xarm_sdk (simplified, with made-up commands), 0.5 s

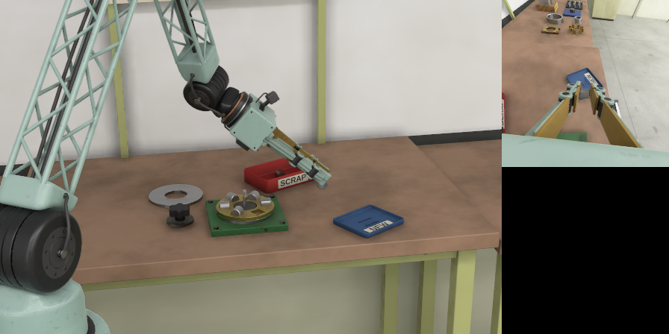R 807 -165 140, 40 -65 -65, -85 -52 0, 24. Base. Camera -859 -988 871, 80 48 -36, 51 -86 -3
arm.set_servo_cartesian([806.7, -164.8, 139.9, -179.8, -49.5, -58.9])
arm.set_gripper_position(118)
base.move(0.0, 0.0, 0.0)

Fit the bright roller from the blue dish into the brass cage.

arm.set_servo_cartesian([757.2, -60.8, 123.8, -179.5, -40.2, -29.7])
arm.set_gripper_position(80)
base.move(-0.1, 0.0, 0.0)
